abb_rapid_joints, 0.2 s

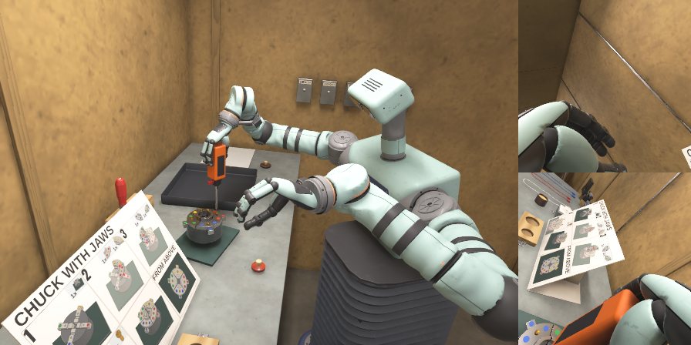R joints 85 60 -28 103 111 -107 60, 567 -160 282, 6 5 -100, 85 51 8, 35, tips 12 8 104, 16 56 106, 2 56 106. L joints 70 86 -26 125 49 -89 105, 592 320 385, 81 12 -58, -54 -25 -81, 20, tips 13 -23 105, 17 -56 105, 3 -55 105. Torso joints 159. Base. Camera 711 770 678, -26 -87 -41, -96 26 6
T_ROB_R: MoveAbsJ [84.8,60.3,-28.4,103.2,111.0,-107.0,59.5], vmax, fine, tool0;
T_ROB_R: g_MoveTo 35.3;
T_ROB_R: Set_thumb [12.1,7.7,104.4];
T_ROB_R: Set_index [16.1,55.6,105.5];
T_ROB_R: Set_middle [2.5,55.5,105.9];
T_ROB_L: MoveAbsJ [70.1,86.4,-26.0,124.7,49.4,-89.1,105.1], vmax, fine, tool0;
T_ROB_L: g_MoveTo 19.7;
T_ROB_L: Set_thumb [12.9,-23.2,105.0];
T_ROB_L: Set_index [17.2,-55.5,104.9];
T_ROB_L: Set_middle [3.0,-55.4,105.0];
Set_torso [159.1];
Set_base [0.0,0.0,0.0];

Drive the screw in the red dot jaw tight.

T_ROB_R: MoveAbsJ [84.9,60.3,-28.4,103.1,111.1,-107.0,59.4], vmax, fine, tool0;
T_ROB_R: g_MoveTo 20.2;
T_ROB_R: Set_thumb [13.3,50.6,90.6];
T_ROB_R: Set_index [16.1,26.2,91.4];
T_ROB_R: Set_middle [4.0,37.0,96.6];
T_ROB_L: g_MoveTo 19.9;
T_ROB_L: Set_thumb [12.9,-23.3,105.0];
